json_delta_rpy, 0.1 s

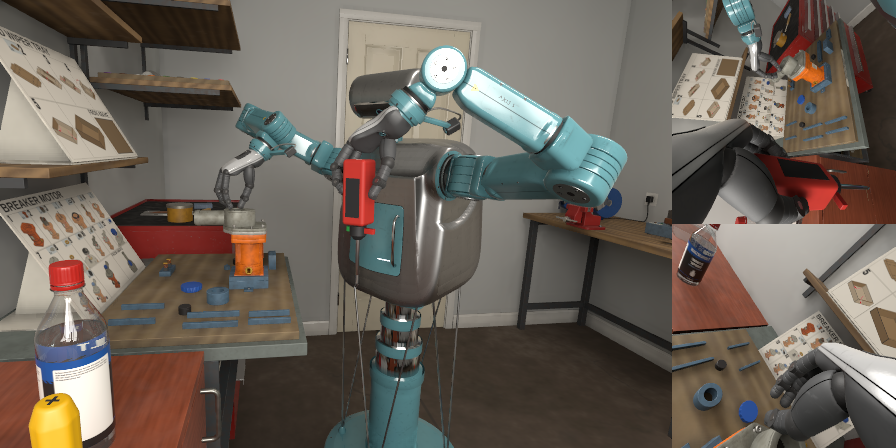R 471 -164 247, 6 -7 -100, 98 -16 7, 13, tips 15 33 124, 24 61 125, 6 61 125. L 459 270 325, 35 9 -93, -23 97 0, 36, tips 15 -20 124, 21 -72 126, 4 -72 126. Base. Camera 916 751 392, -64 -75 -19, -76 64 3

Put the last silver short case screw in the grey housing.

{"right": {"position": {"x": -1.6, "y": -7.3, "z": 2.0}, "rotation": {"roll": 0.5, "pitch": 0.2, "yaw": 3.0}}, "left": {"grip": 0.22}}
